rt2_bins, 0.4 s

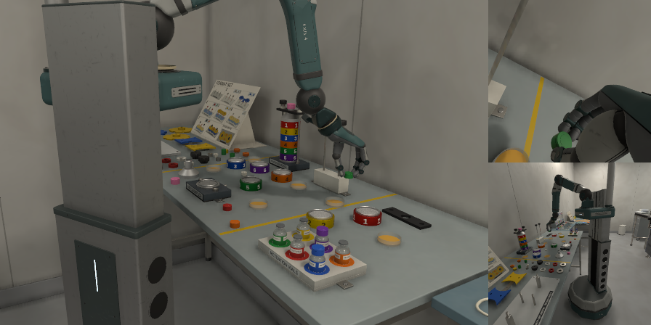R 378 -414 104, 2 -3 -100, 58 -81 4, 18, tips 15 31 124, 24 64 125, 6 64 125. Base. Camera -742 -731 444, 83 48 -27, 51 -86 1

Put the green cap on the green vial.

0 50 138 127 128 127 94 247 128 128 128 128 128 128 128 128 128 128 128 128
